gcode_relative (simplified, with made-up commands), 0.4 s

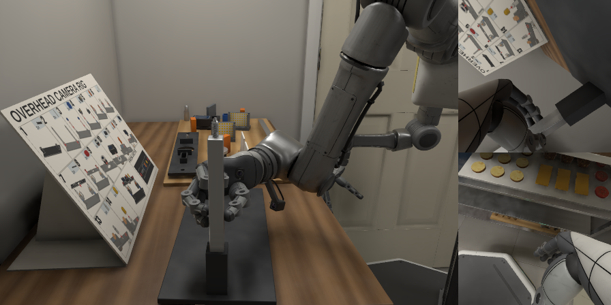R 300 -20 556, -62 1 -78, 73 36 -58, 104, tips 9 -10 133, 25 112 135, 7 113 135, -11 113 131. L 268 850 929, -50 86 -1, -86 -50 -1, 15, tips 16 -33 134, 26 -64 136, 8 -64 135, -11 -46 60. Base. Camera 7 1220 1177, 51 -79 -33, -84 -54 0

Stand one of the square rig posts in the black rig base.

T2 G91 G1 X0.1 Y-0.1 Z-4.5 A0.0 B0.0 C0.0 S0.1
